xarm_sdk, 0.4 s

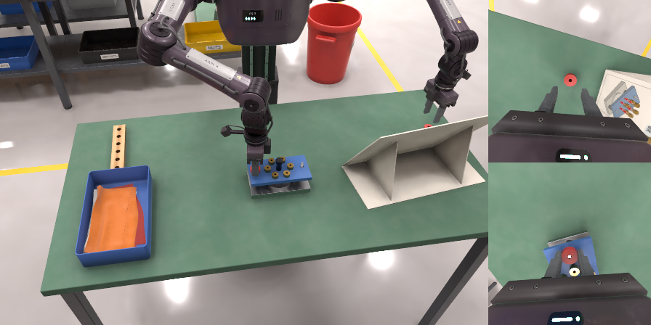R 451 -38 947, -1 0 -100, -100 8 1, 29. L 206 606 935, 0 0 -100, 96 28 0, 46. Base. Camera 1329 -88 1872, -70 1 -72, 3 100 -1
right.set_servo_cartesian([450.8, -37.5, 946.8, 179.7, 0.0, -94.6])
right.set_gripper_position(224)
left.set_servo_cartesian([205.8, 606.2, 934.7, -179.8, 0.1, 106.1])
left.set_gripper_position(352)
base.move(0.0, 0.0, 0.0)

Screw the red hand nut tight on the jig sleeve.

right.set_servo_cartesian([450.9, -36.7, 947.2, 179.7, -0.1, -98.5])
right.set_gripper_position(0)
left.set_servo_cartesian([205.8, 606.3, 934.6, -179.8, 0.1, 106.1])
